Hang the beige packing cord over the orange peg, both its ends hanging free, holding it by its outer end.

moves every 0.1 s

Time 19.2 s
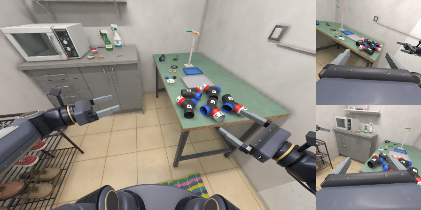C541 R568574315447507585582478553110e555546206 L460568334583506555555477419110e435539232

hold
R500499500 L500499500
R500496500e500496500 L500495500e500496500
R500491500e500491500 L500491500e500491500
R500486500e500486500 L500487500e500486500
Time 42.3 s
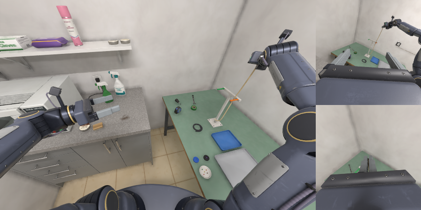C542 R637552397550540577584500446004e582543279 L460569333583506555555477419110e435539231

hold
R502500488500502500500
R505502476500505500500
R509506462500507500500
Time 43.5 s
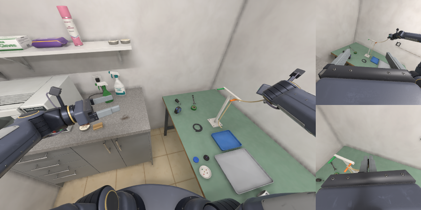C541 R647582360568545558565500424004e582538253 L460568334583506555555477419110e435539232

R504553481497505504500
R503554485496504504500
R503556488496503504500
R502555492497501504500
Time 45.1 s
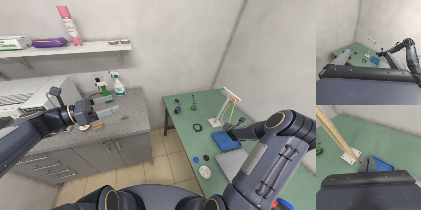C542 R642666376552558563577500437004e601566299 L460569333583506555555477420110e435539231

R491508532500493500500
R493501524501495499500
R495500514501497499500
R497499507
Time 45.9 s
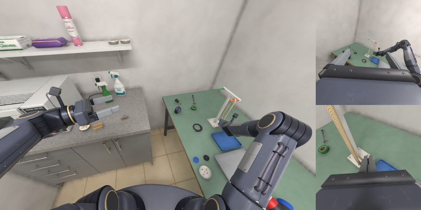C542 R640669387547557567582500443004e602572303 L460569333583506555555477419110e435539231

hold
hold
hold
hold
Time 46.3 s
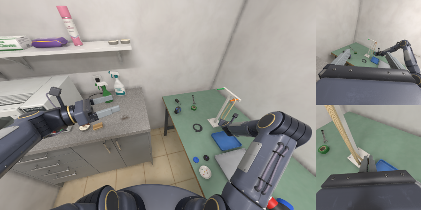C542 R640669387547557567582500443004e602572303 L460569333583506555555477419110e435539231

hold
hold
hold
hold
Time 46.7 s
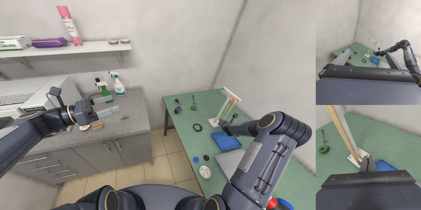C542 R640669387547557567582500443004e602572303 L460569333583506555555477419110e435539231

hold
hold
hold
hold
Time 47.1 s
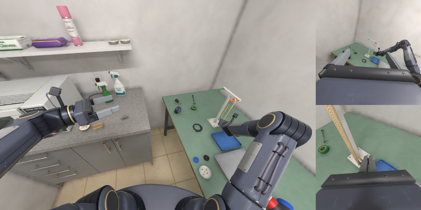C542 R640669387547557567582500443004e602572303 L460569333583506555555477419110e435539231

hold
hold
hold
hold
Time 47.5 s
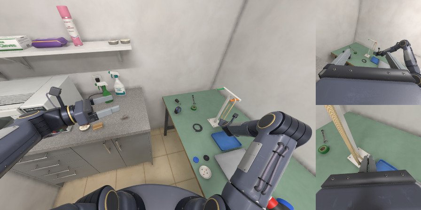C542 R640669387547557567582500443004e602572303 L460569333583506555555477419110e435539231

hold
hold
R499499499500500500521
hold
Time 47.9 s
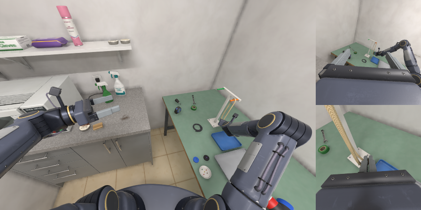C542 R639669387547557567582500443004e602572303 L460569333583506555555477419110e435539231

hold
R500499499
hold
hold
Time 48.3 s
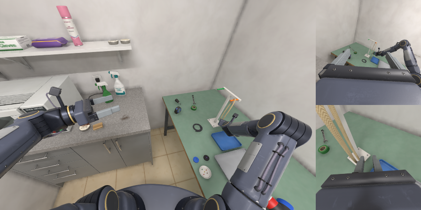C542 R639669387547557567582500443025e602572303 L460569333583506555555477419110e435539231

R498499497
R495499491
R490497483500500500540
R484495475500500500540
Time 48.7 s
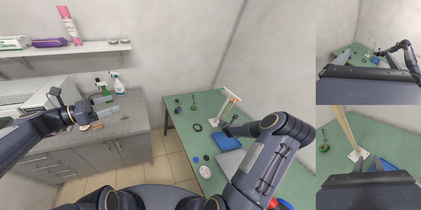C542 R637669384547557567582500443039e602570301 L460569333583506555555477419110e435539231

R480493469500500500540
R478490467500500500540
R478488466500500500540
R478486466500500500528
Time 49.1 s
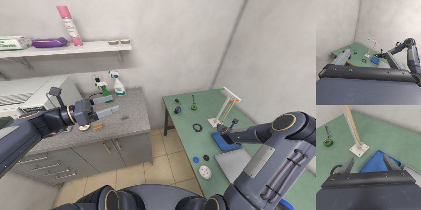C542 R629665371547557567582500443097e602563294 L460569333583506555555477419110e435539231

R479485468e490480482
R480485472
R483487476
R488490482
